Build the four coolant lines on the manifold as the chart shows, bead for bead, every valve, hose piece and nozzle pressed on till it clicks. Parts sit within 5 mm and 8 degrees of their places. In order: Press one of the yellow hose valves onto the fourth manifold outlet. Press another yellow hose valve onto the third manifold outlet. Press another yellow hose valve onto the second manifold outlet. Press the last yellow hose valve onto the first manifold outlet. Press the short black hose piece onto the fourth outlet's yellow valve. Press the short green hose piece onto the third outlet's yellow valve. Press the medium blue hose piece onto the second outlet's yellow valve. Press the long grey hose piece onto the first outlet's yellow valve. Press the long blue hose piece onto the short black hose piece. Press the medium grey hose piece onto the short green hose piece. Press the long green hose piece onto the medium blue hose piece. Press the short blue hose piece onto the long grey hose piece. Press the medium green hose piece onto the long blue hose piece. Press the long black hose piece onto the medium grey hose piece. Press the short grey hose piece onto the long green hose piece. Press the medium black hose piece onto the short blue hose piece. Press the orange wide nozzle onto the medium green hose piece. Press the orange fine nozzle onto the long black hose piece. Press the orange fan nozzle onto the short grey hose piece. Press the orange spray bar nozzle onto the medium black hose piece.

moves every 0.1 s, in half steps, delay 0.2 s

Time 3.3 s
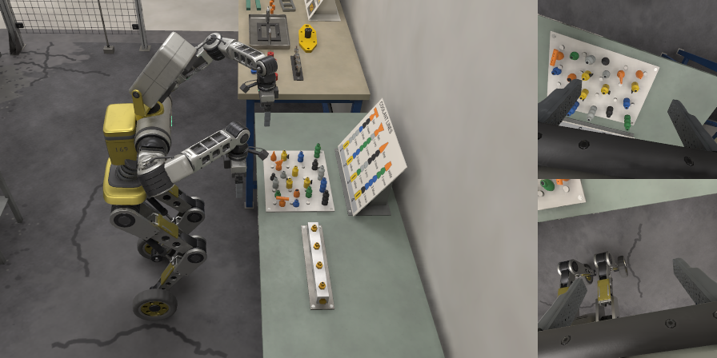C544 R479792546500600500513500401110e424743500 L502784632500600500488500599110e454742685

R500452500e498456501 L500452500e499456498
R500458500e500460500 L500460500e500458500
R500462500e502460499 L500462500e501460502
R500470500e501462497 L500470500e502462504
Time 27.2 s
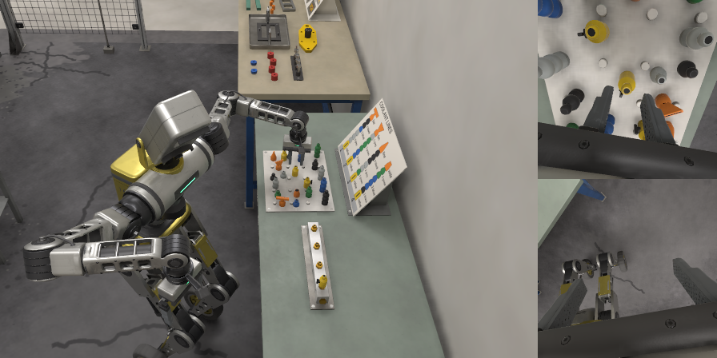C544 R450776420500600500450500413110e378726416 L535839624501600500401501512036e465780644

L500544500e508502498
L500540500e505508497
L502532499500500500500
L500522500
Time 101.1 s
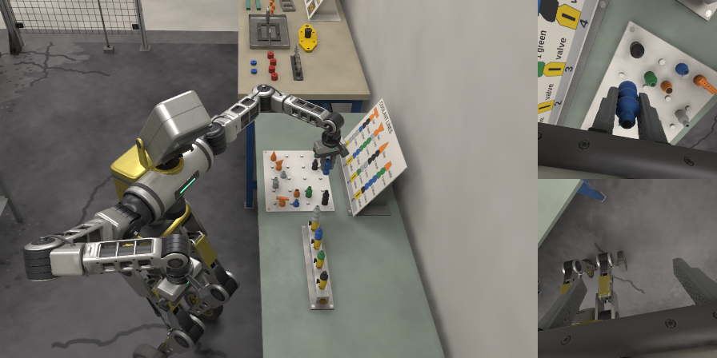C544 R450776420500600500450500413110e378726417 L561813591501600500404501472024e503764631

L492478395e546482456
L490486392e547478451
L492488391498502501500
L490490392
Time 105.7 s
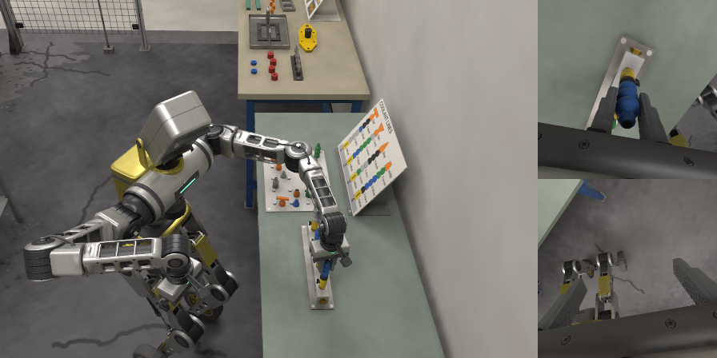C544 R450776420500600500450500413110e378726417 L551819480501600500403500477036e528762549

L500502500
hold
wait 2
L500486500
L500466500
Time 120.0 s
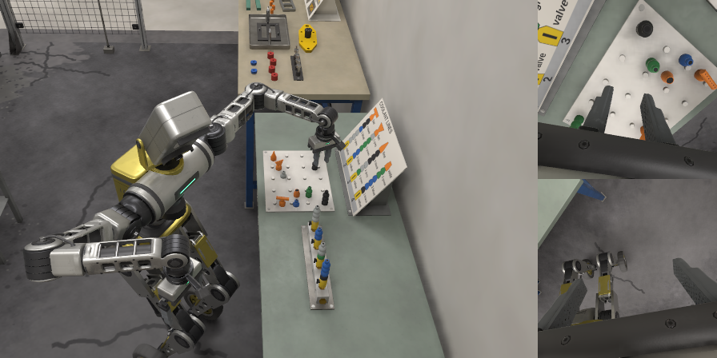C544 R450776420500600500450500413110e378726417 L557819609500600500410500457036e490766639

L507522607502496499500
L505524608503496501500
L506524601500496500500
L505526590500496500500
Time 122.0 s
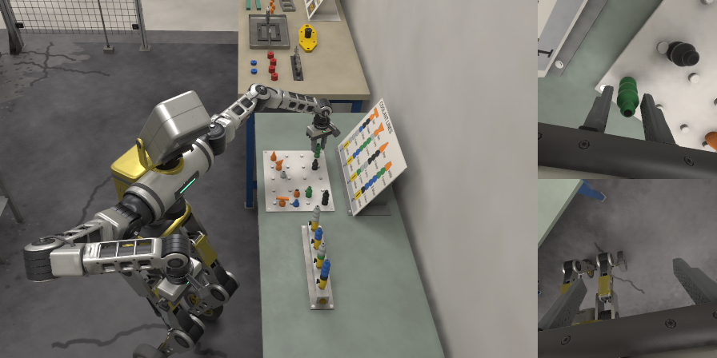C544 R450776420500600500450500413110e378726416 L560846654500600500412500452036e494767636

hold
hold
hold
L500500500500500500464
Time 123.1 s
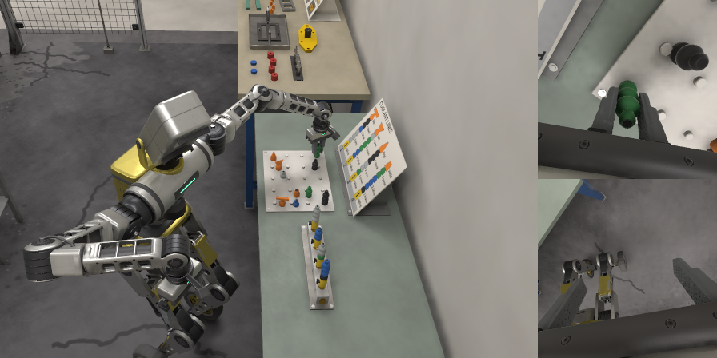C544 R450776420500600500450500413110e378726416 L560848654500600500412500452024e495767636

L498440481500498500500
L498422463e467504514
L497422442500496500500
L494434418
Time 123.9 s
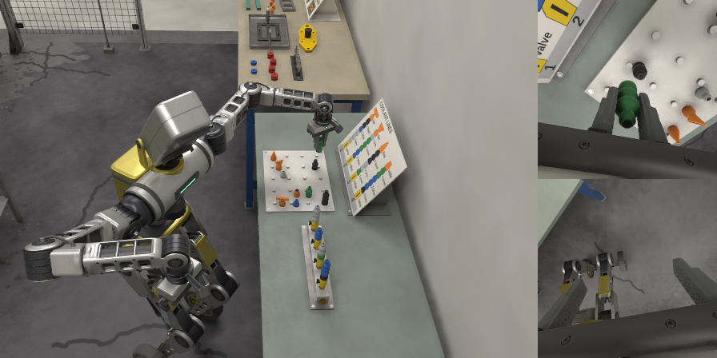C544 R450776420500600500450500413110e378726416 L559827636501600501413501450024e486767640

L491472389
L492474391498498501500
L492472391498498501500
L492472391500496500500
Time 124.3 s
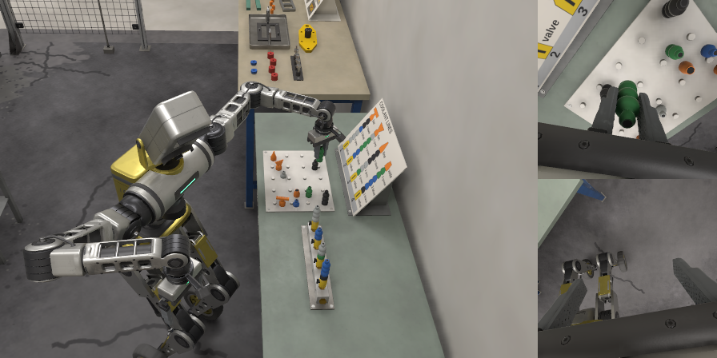C544 R450776420500600500450500413110e378726416 L557820613501600500415501447024e489766639

L492472391
L492472391498498501500
L492472391498496501500e556484460
Re500494500 L493472393e557478453
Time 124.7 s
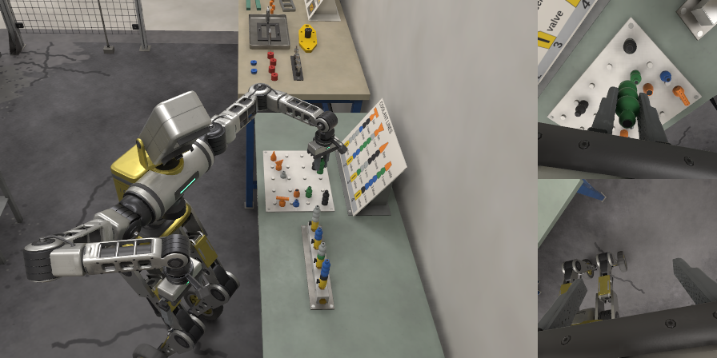C544 R450776420500600500450500413110e378726416 L555813589501600501416501446024e498765634

L493472393500498500500e557474447
L493472393500498500500e558478439
L492472391498496501500
L492472391
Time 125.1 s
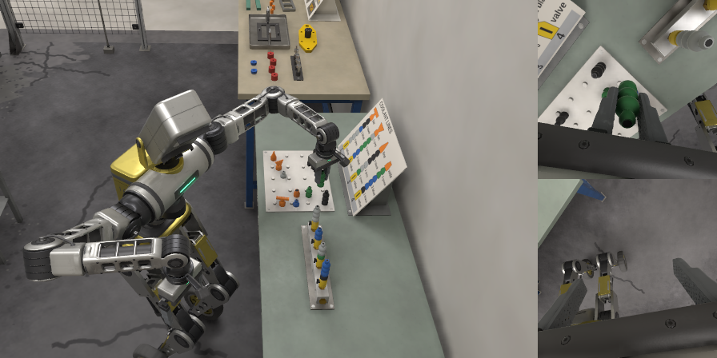C544 R450776420500600500450500414110e378726417 L552807563501600501417501444024e514759620

L492476391500498500500
L493484393500496500500
L491498398
L493512410
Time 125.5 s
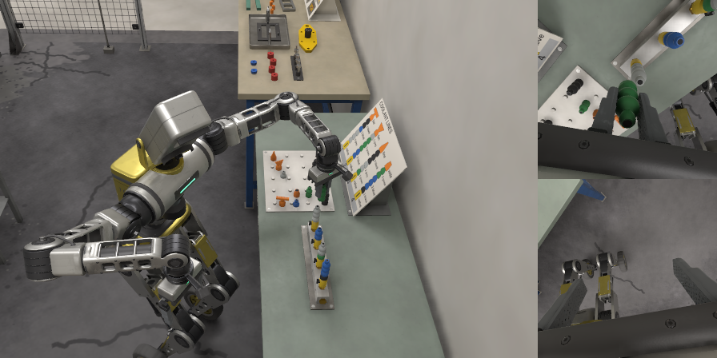C544 R450776420500600500450500413110e378726417 L550801539500600501419501442024e524755603

L496530436499498498500
L499540461e510508471
L499536483e504506489
L499524494
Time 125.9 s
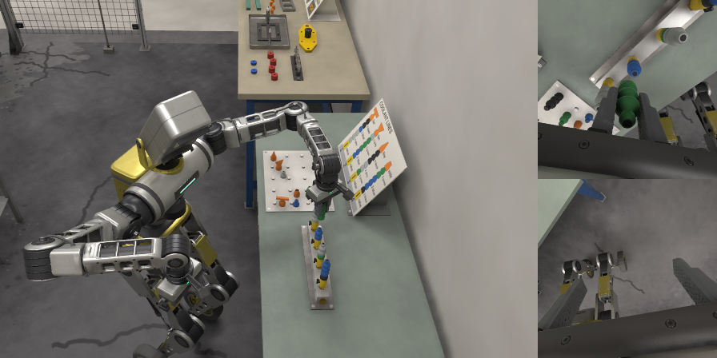C544 R450776420500600500450500413110e378726417 L549805523500600501420501440024e529756591

hold
hold
hold
L501512502
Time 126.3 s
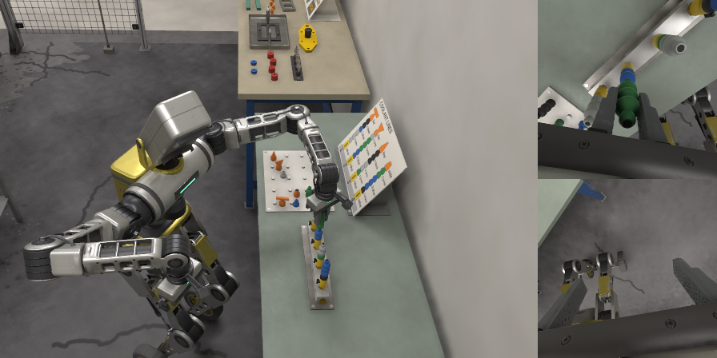C544 R450776420500600500450500413110e378726417 L549809521501600500420501440024e529756590

L501524502
L500526500
L500520500
L501520502501500502500
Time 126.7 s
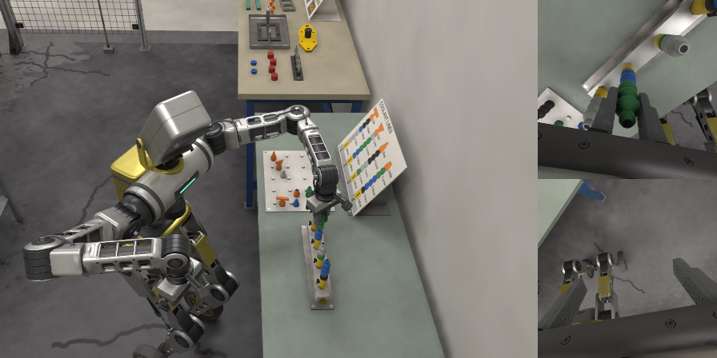C544 R450776420500600500450500413110e378726417 L549812521501600500420501440024e529757590

L501522502
L500526504
L500532504
L500530504504500503500
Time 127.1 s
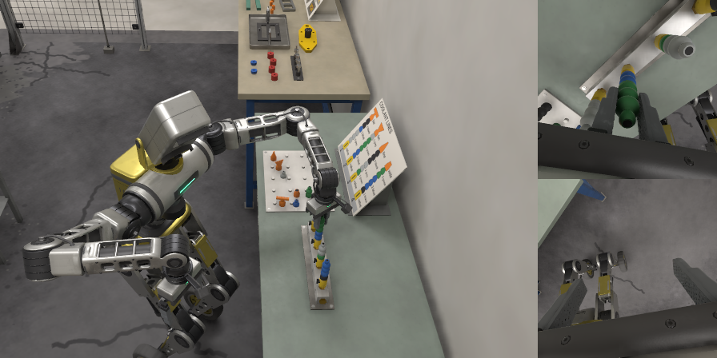C544 R450776420500600500450500413110e378726417 L549814521500600500420500440024e529759590

hold
hold
L501530506
L501528506
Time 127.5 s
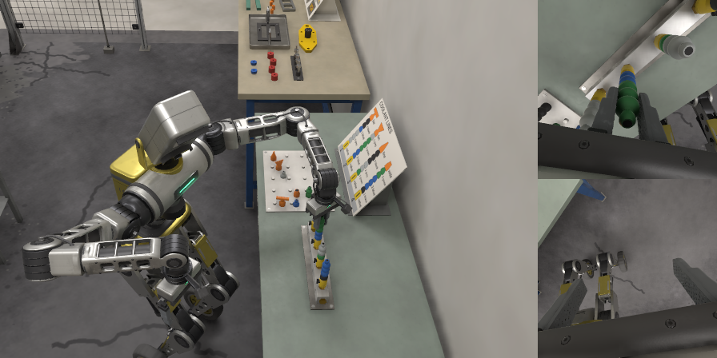C544 R450776420500600500450500413110e378726416 L549814521500600500420500440024e529759590

L502516504501500502500
L501504502500500500500
L501500502
L500496500
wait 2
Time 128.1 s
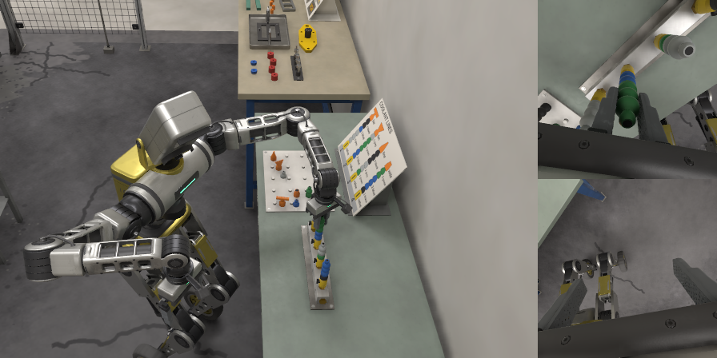C544 R450776420500600500450500413110e378726417 L549814521500600500420500440024e529759590

L501498502499500498511
hold
L500500500
hold
hold
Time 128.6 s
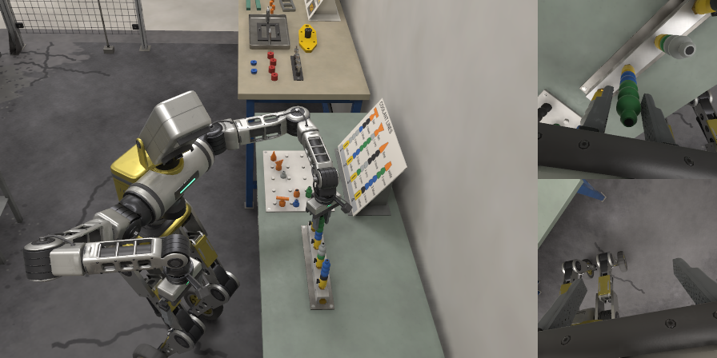C544 R450776420500600500450500413110e378726417 L549814521501600500420500440035e529759591

hold
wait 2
L500486500
L500470500
L500446500
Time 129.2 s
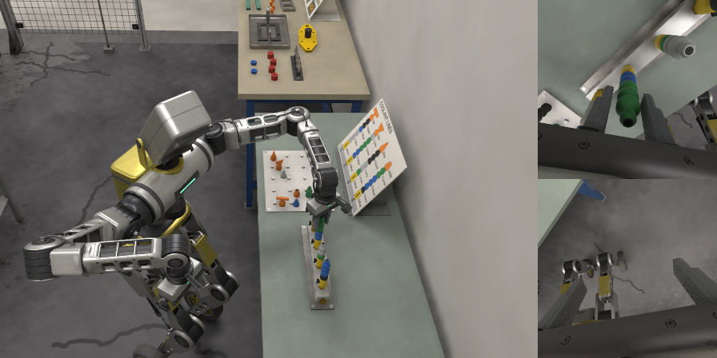C544 R450776420500600500450500413110e378726417 L549814521501600500420500440035e529759591

L499430503500498500500
L496438515
L492460530501496502490
L487492553501494502500
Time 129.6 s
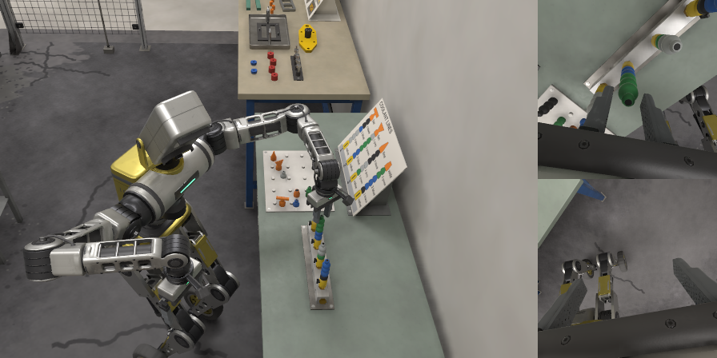C544 R450776420500600500450500413110e378726417 L549802522501600499420500439035e528754592

L482520573500494500500
L479542585502494499500
L477554586500492500500
L476560585501492502500
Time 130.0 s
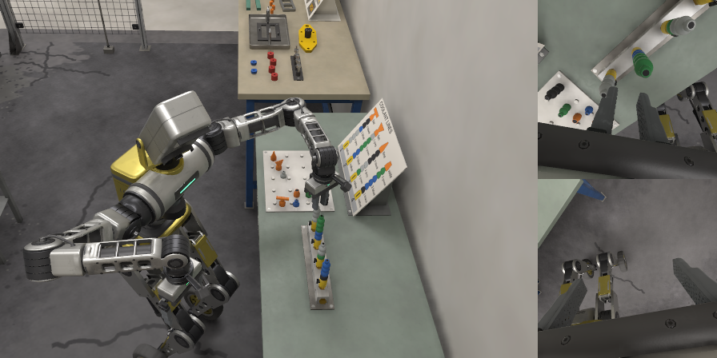C544 R450776420500600500450500413110e378726417 L546801532500600500422500437025e525755601

L478560584501492502500
L478560584500492500500
L478562584500492500500
L478562584500492500500
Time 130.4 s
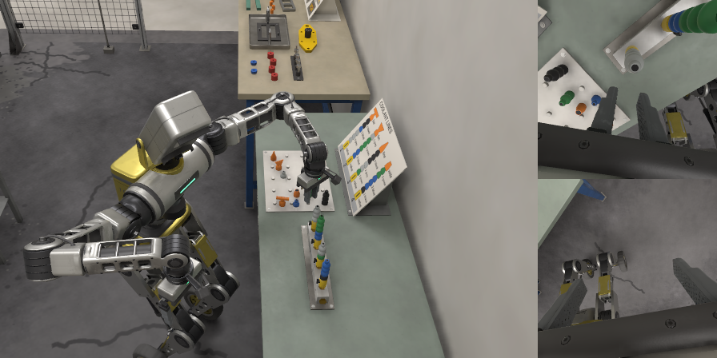C544 R450776420500600500450500413110e378726417 L541815553500600500427500432025e512763622

L479562581500492500500
L482560573500492500500
L484558563500494500500
L487550548502494499500
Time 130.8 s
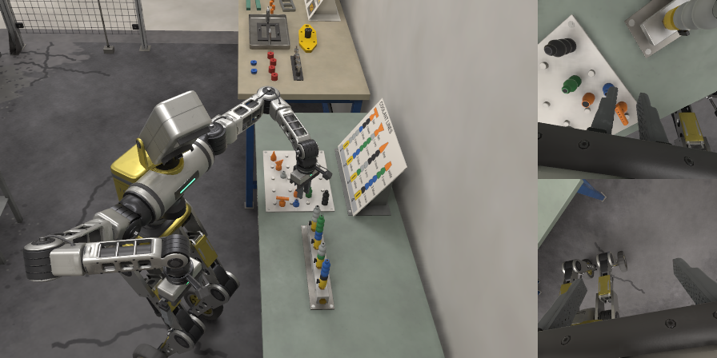C544 R450776420500600500450500413110e378726417 L537828571500600500431500427025e499766634

L489540534
L493528519500498500500
L498520510
L500510504500498500500
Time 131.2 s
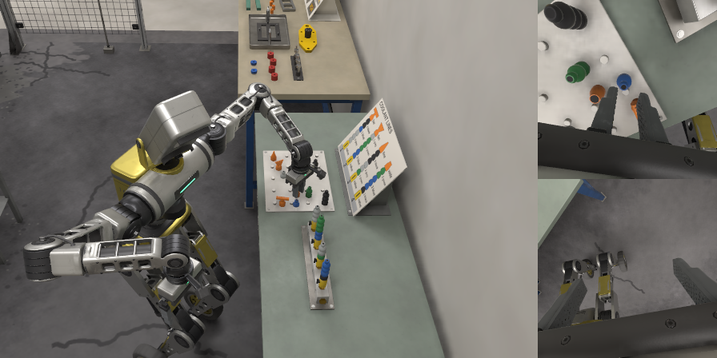C544 R450776420500600500450500413110e378726417 L534837579501600500434501425025e494766637

hold
hold
hold
L502516499
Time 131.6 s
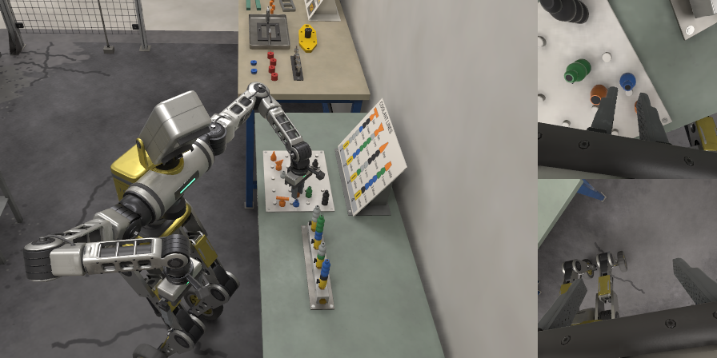C544 R450776420500600500450500413110e378726417 L534840581501600500434500424025e493766637

L502532499
L500540500
L500538500
L500528500
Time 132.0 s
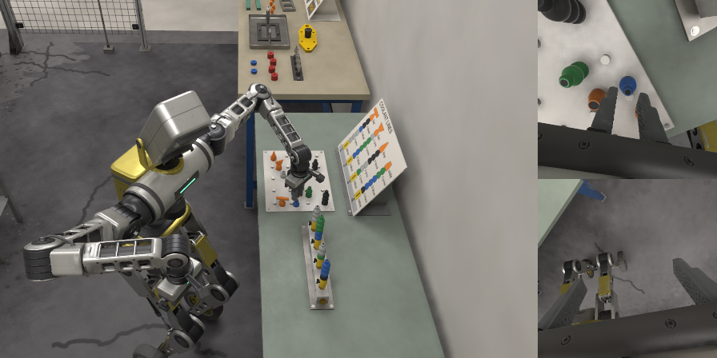C544 R450776420500600500450500413110e378726417 L534846581500600500434500424025e495766636

L500518500
L500508500
hold
hold
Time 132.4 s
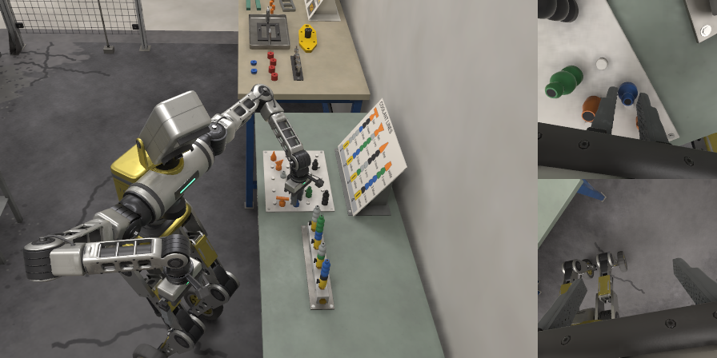C544 R450776420500600500450500413110e378726417 L534850581501600500435500424025e496766635

L500500500500500500474
hold
hold
hold
hold
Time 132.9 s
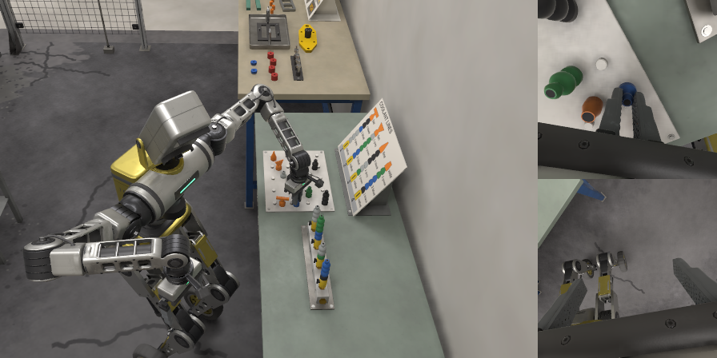C544 R450776420500600500450500413110e378726417 L534850581501600500435500424014e496766635

hold
L500484500
L501464497
L503438488500502500500
L509418476
L515408457501502502500
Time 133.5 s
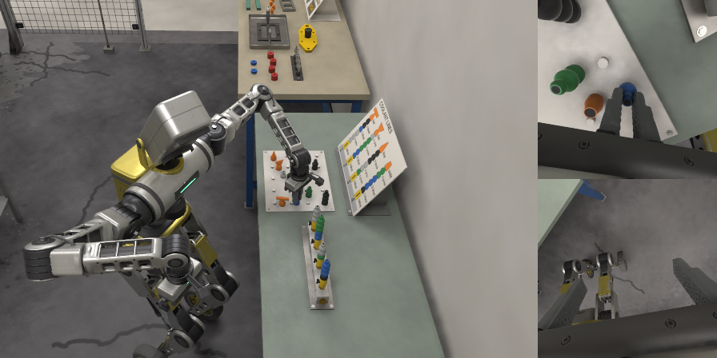C544 R450776420500600500450500413110e378726417 L534846581501600500434501424014e495766636

L523410441501504502500
L526416430
Re500500500 L527418427500504500500e563482450
L528420425e564472443
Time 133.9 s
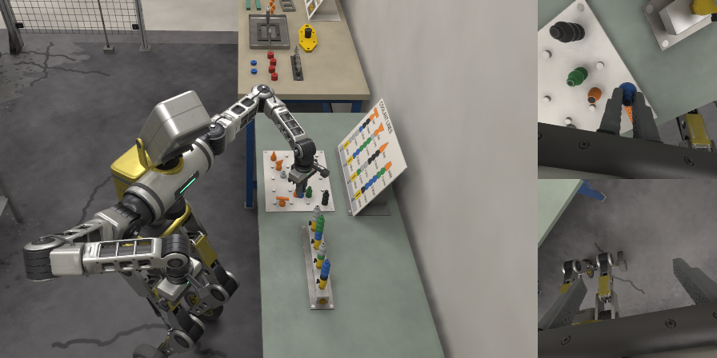C544 R450776420500600500450500413110e378726417 L538825570500600500432500426014e503765631

L530422424500504500500e561470438
L528436425e556474436
L526448430500502500500e546472438
L521472441e535480448
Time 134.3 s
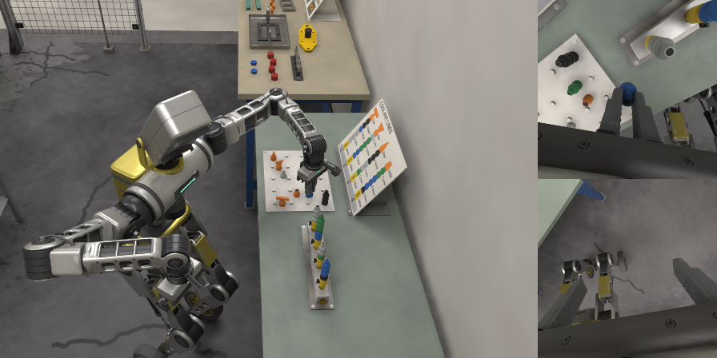C544 R450776420500600500450500413110e378726417 L544809554500600500430500428014e516759617

L516494455499502498500
L509512473
L504516489
L501512497
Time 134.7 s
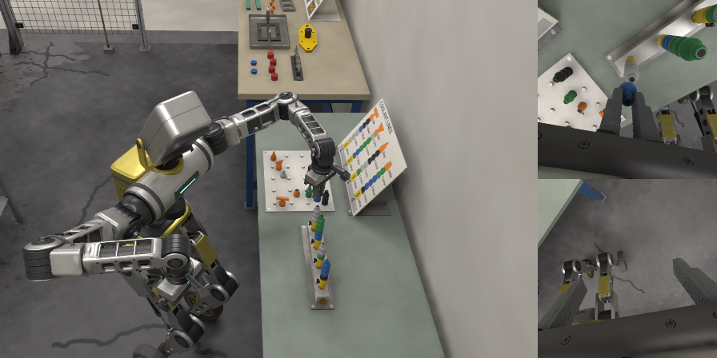C544 R450776420500600500450500413110e378726417 L548804542500600500430501429014e522757608

L500504500
hold
hold
L501512502
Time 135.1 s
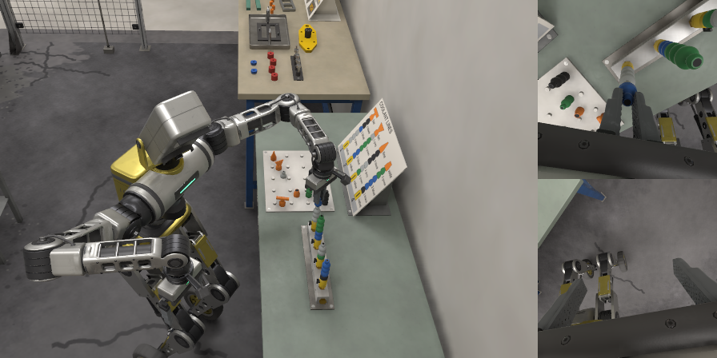C544 R450776420500600500450500413110e378726417 L548806541501600500430500429014e522757608

L501524502
L500526500
L500522500
L498520501501500502500
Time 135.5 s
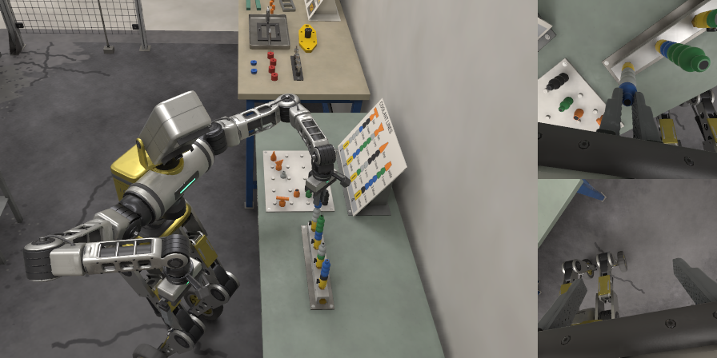C544 R450776420500600500450500413110e378726417 L548809542501600500430501429014e522758609

L499520503
L500526504502500504500
L500530504
hold
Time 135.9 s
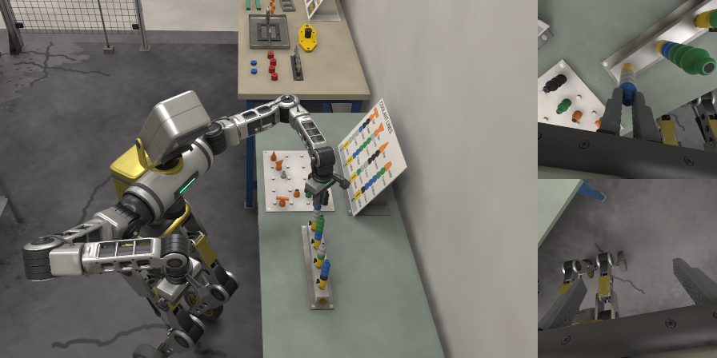C544 R450776420500600500450500413110e378726417 L548811541500600500429500429014e522759609

hold
L499516503503500501500
L499504503502500499500
L501500502
L501498502500500500500
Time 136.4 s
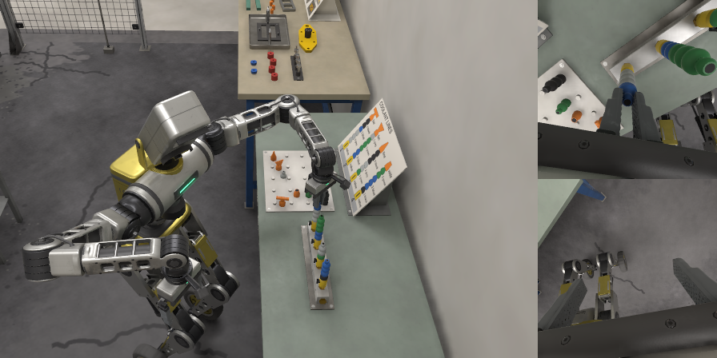C544 R450776420500600500450500413110e378726417 L548811541500600500429500429014e522759608

L500496500
hold
hold
L500498500500500500512
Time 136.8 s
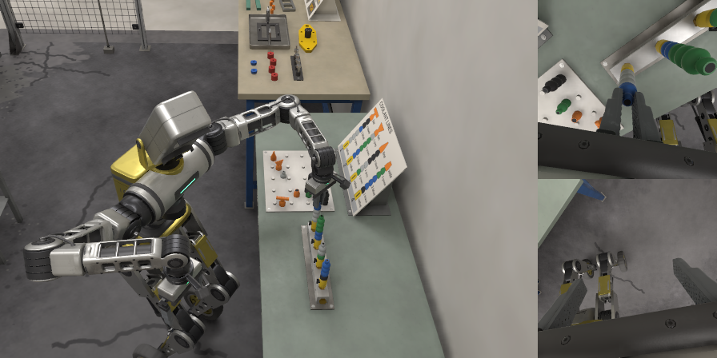C544 R450776420500600500450500413110e378726417 L548811542500600500429500429014e522759609

hold
L501500502
hold
hold
hold
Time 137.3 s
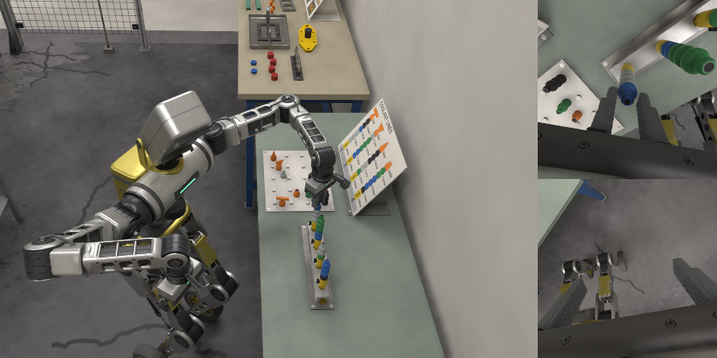C544 R450776420500600500450500413110e378726417 L548811542500600500429500429026e522759609

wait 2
L498486501
L499472503
L499464516
L498468534
L499488563
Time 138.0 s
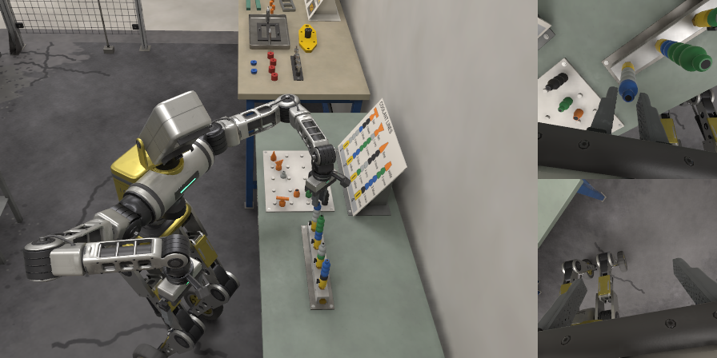C544 R450776420500600500450500413110e378726417 L548807542500600500429500429026e521758610

L498510585502500499510
L497530597
L495542597
L497548597
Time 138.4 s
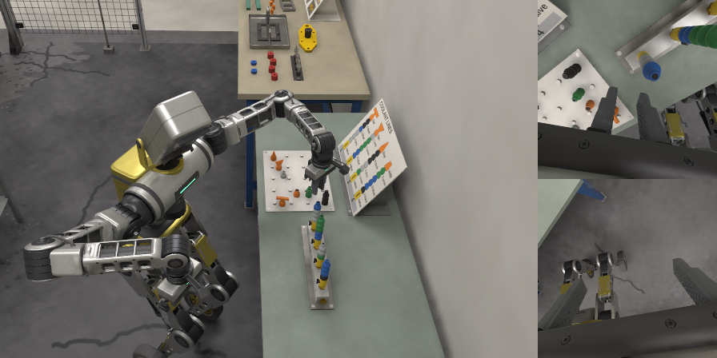C544 R450776420500600500450500413110e378726417 L548806557501600500429501429036e512761622

L496552595
L496558590
L497564583
L499568572
